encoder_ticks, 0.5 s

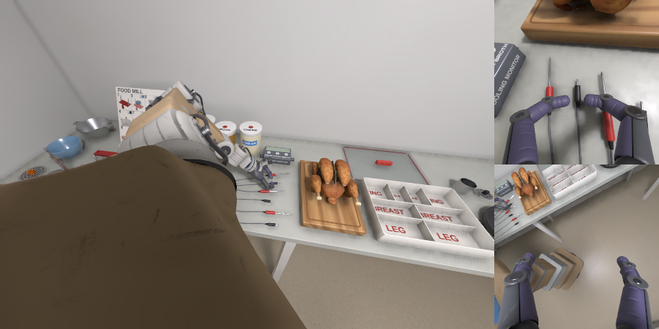R joints 18 116 19 141 -53 35 -129, 285 -292 412, 36 38 -85, 48 -86 -18, 126, tips 0 -74 146, 0 74 147. L joints 25 81 -84 89 10 3 160, 353 514 21, 64 -18 -74, -35 -94 -7, 19, tips 0 19 130, 0 -17 131. Torso joints 653. Base. Head 67 45. Camera 45 76 645, 28 65 -70, 92 -39 0
2258,3362,2269,3657,1444,2450,576,126,0,-74,146,0,74,147,2334,2973,1087,3063,2163,2080,3866,19,0,19,130,0,-17,131,653,0,0,2048,2812,2556

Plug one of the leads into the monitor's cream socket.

2258,3362,2268,3658,1444,2449,576,126,0,-74,146,0,74,147,2392,2945,1026,3032,2162,2079,3875,20,0,18,130,0,-18,131,653,0,0,2048,2810,2556
